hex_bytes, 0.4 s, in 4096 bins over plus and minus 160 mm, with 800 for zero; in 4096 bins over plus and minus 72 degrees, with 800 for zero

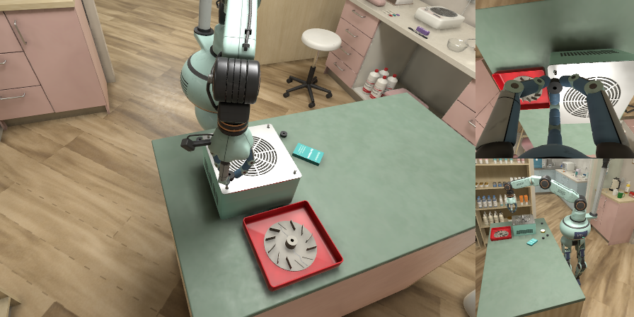R 15 518 421, -1 100 0, 26 0 96, 19, tips 0 -17 146, 14 9 145, -17 9 146. Base. Camera 1560, 5 74 67, 100 -7 0

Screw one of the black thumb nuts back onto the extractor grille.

8187F78A8800800800F83800800800800800800800800800800800800
